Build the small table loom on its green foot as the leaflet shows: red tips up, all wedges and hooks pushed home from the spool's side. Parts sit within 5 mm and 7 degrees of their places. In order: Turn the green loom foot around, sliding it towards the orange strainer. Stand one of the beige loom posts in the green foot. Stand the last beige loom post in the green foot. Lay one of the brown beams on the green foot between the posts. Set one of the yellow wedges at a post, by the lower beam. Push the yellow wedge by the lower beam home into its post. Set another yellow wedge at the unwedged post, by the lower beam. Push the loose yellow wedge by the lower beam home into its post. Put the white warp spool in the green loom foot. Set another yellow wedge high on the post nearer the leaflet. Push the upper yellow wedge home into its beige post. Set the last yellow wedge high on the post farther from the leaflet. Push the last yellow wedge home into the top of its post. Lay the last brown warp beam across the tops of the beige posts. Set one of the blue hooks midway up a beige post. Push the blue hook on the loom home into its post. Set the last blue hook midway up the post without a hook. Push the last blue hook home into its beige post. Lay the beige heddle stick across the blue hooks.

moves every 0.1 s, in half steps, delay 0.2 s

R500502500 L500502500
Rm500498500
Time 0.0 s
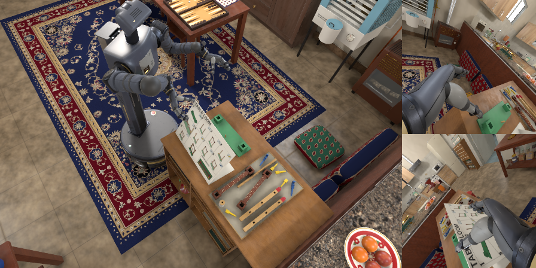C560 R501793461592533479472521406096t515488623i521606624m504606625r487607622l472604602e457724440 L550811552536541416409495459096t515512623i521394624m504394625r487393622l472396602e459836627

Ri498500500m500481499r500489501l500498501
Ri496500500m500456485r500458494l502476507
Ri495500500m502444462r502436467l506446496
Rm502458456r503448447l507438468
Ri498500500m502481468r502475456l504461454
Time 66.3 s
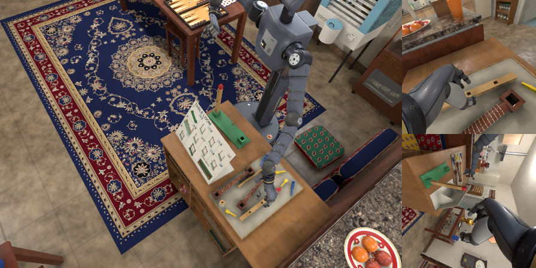C560 R523766574436557448563500422031t515516624i515578625m506543574r490540566l479539560e564748690 L605857349469593478442500581021t515478624i515428626m507456574r490460566l478461560e646798448

hold
hold
L502520499
L503538501
L501544502
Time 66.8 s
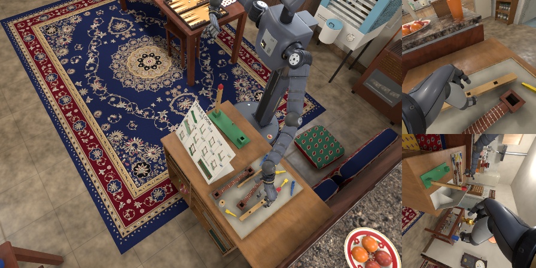C560 R523766574436557448563500422031t515516624i515578625m506543574r490540566l479539560e564748690 L605857349470593478442500581021t515478624i515428626m507456574r490460566l478461560e646798448

L500540500
L502530499
L499516498
L499508498
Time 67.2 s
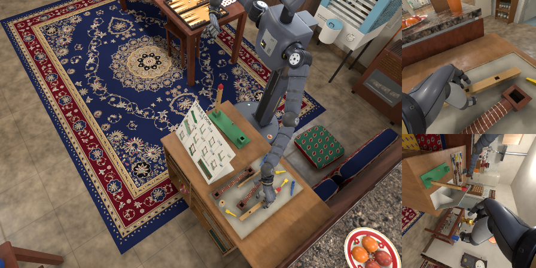C560 R523766574436557448563500422031t515516624i515578625m506543574r490540566l479539560e564748690 L605865349470593478442500581021t515478624i515428626m507456574r490460566l478461560e642798449

L499504498
hold
hold
hold
hold
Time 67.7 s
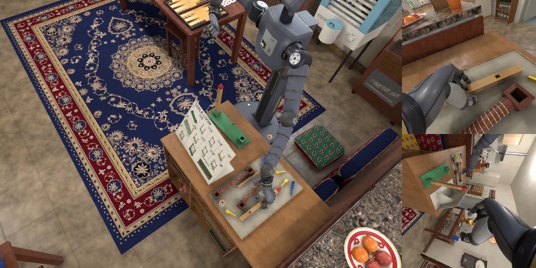C560 R523766574436557448563500422031t515516624i515578625m506543574r490540566l479539560e564748690 L605867349470593478442500581021t515478624i515428626m507456574r490460566l478461560e640797449

L499504498
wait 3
Lt500496500i500507499
hold
Lt500496500i500506500
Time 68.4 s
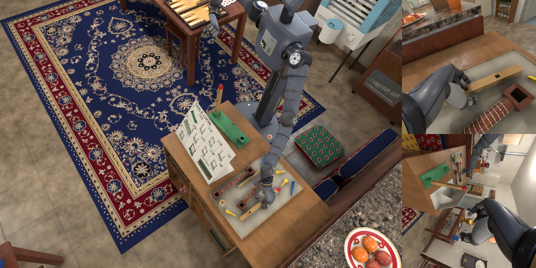C560 R523766574436557448563500422031t515516624i515578625m506543574r490540566l479539560e564748690 L605867349470593478442500581021t515478624i515428626m507456574r490460566l478461560e639797449

Lt500496500i500504500
Li500504500
Lt499497500i500505500
Lt500496500i500499500
